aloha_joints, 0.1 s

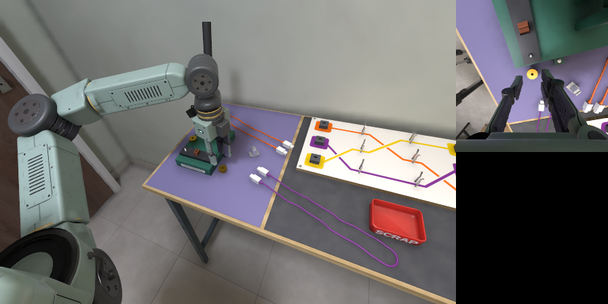R joints -41 110 76 113 66 95 -137, 619 -145 876, 0 0 -100, 87 -49 0, 35. Torso joints 530. Camera 203 -301 1328, 67 21 -71, 18 -98 -11
[-0.715, 1.920, 1.321, 1.981, 1.151, 1.651, -2.388, 0.29, 0.530]

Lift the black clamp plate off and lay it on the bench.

[-0.798, 1.933, 1.291, 1.948, 1.128, 1.684, -2.395, 0.37, 0.530]
